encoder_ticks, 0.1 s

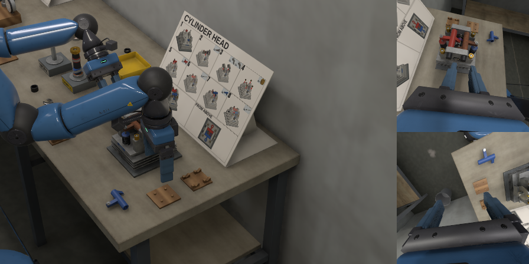R joints 22 20 95 0 -115 -22, 509 -385 1059, 0 0 -100, 0 100 0, 94. L joints -10 10 87 42 -80 110, 524 -11 1000, 15 -69 -71, -98 -20 -1, 30. Torso joints 845. Base. Camera 112 -1504 2076, 32 72 -61, 92 -40 1
2293,2274,3134,2048,738,1803,94,1934,2159,3037,2523,1142,3301,30,845,0,0,2048

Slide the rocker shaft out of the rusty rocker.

2293,2274,3133,2048,738,1803,94,1922,2167,3009,2522,1165,3296,27,845,0,0,2048
